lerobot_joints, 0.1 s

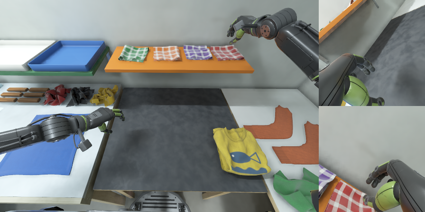R joints 91 46 -74 68 57 -41 29, 738 -331 383, 54 2 -84, 84 2 54, 23, tips 15 28 125, 24 65 125, 6 65 125, -10 41 66, -22 39 60. L joints 72 81 -98 132 35 -23 42, 403 206 130, 24 -18 -95, -75 59 -30, 60, tips 15 -9 125, 23 -84 125, 6 -84 125, -10 -40 66, -22 -39 59. Torso joints 464. Base. Camera 101 2 610, 66 1 -75, 2 -100 0
{"right_j1.pos": 91.5, "right_j2.pos": 46.4, "right_j3.pos": -74.3, "right_j4.pos": 68.0, "right_j5.pos": 56.6, "right_j6.pos": -40.6, "right_j7.pos": 29.1, "right_grip.pos": 24, "right_thumb_x.pos": 14.7, "right_thumb_y.pos": 27.8, "right_thumb_z.pos": 124.8, "right_index_x.pos": 24.1, "right_index_y.pos": 65.5, "right_index_z.pos": 125.4, "right_middle_x.pos": 6.4, "right_middle_y.pos": 65.3, "right_middle_z.pos": 125.1, "right_ring_x.pos": -10.2, "right_ring_y.pos": 40.6, "right_ring_z.pos": 65.5, "right_little_x.pos": -21.7, "right_little_y.pos": 39.2, "right_little_z.pos": 59.7, "left_j1.pos": 71.7, "left_j2.pos": 80.8, "left_j3.pos": -97.7, "left_j4.pos": 131.7, "left_j5.pos": 34.7, "left_j6.pos": -23.4, "left_j7.pos": 42.4, "left_grip.pos": 63, "left_thumb_x.pos": 15.1, "left_thumb_y.pos": -9.1, "left_thumb_z.pos": 124.5, "left_index_x.pos": 23.5, "left_index_y.pos": -84.0, "left_index_z.pos": 125.3, "left_middle_x.pos": 6.5, "left_middle_y.pos": -84.3, "left_middle_z.pos": 125.0, "left_ring_x.pos": -10.4, "left_ring_y.pos": -40.4, "left_ring_z.pos": 65.8, "left_little_x.pos": -21.7, "left_little_y.pos": -39.1, "left_little_z.pos": 59.4, "t1.pos": 463.7, "forward.pos": 0.0, "left.pos": 0.0, "turn_left.pos": 0.0}

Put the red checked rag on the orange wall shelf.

{"right_j1.pos": 91.4, "right_j2.pos": 47.9, "right_j3.pos": -74.0, "right_j4.pos": 70.4, "right_j5.pos": 56.9, "right_j6.pos": -41.2, "right_j7.pos": 29.4, "right_grip.pos": 38, "right_thumb_x.pos": 14.7, "right_thumb_y.pos": 16.8, "right_thumb_z.pos": 123.8, "right_index_x.pos": 24.1, "right_index_y.pos": 76.5, "right_index_z.pos": 125.3, "right_middle_x.pos": 6.4, "right_middle_y.pos": 76.3, "right_middle_z.pos": 125.1, "right_ring_x.pos": -10.2, "right_ring_y.pos": 40.7, "right_ring_z.pos": 65.7, "right_little_x.pos": -21.5, "right_little_y.pos": 39.2, "right_little_z.pos": 59.7, "left_j1.pos": 71.7, "left_j2.pos": 80.8, "left_j3.pos": -97.7, "left_j4.pos": 131.7, "left_j5.pos": 34.6, "left_j6.pos": -23.4, "left_j7.pos": 42.5, "left_grip.pos": 62, "left_thumb_x.pos": 15.2, "left_thumb_y.pos": -8.9, "left_thumb_z.pos": 124.5, "left_index_x.pos": 24.2, "left_index_y.pos": -84.6, "left_index_z.pos": 125.2, "left_middle_x.pos": 6.5, "left_middle_y.pos": -84.8, "left_middle_z.pos": 125.1, "left_ring_x.pos": -10.0, "left_ring_y.pos": -40.6, "left_ring_z.pos": 65.5, "left_little_x.pos": -21.6, "left_little_y.pos": -39.1, "left_little_z.pos": 59.9, "t1.pos": 463.7, "forward.pos": 0.0, "left.pos": 0.1, "turn_left.pos": 0.0}
